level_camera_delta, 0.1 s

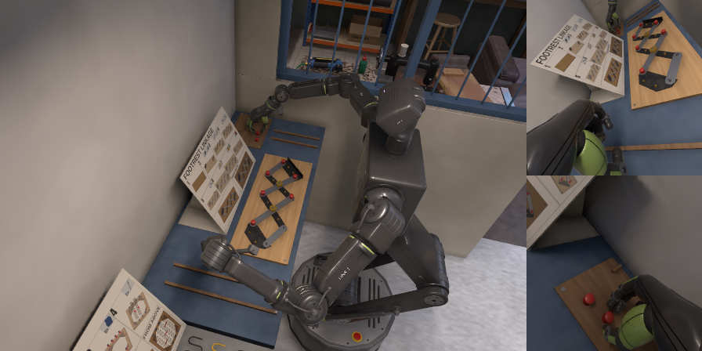R 21 1122 1400, 1 100 0, -100 1 -9, 24, tips 15 27 124, 24 66 125, 6 66 125, -10 40 66, -21 39 59. L -89 1030 631, 0 100 0, 17 0 -99, 18, tips 17 -24 106, 17 -70 108, 6 -43 74, -10 -40 66, -21 -39 60. Base. Camera 1950, 3 71 70, 100 -4 0

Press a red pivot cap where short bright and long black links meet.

R500504500500500500501t500500500i500501500m500501500r500500500l501500500 L500500500500500500501t500501500i500499500m500500500r500500500l500500500 B500500500
